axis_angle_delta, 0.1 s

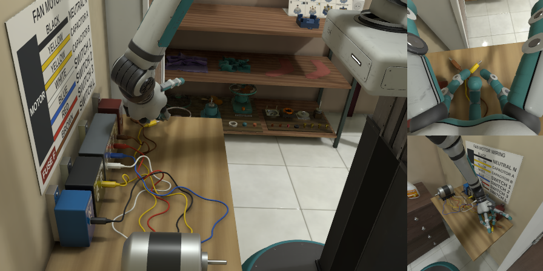R 590 -56 48, -7 -68 -73, -52 65 -55, 89, tips 0 -119 127, 112 -36 129, 11 15 147, 12 -17 93, -18 -6 147. Base. Camera 492 847 556, -4 -85 -53, -100 1 7

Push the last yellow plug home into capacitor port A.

position: 0.0 -0.3 -0.5; rotation: 0.26 0.12 -0.96 1.6; gripper: 8.9; thumb: 0.0 0.0 0.0; index: 0.0 0.0 0.0; middle: 0.0 0.1 0.0; ring: 0.0 0.0 0.0; little: 0.0 0.0 0.0
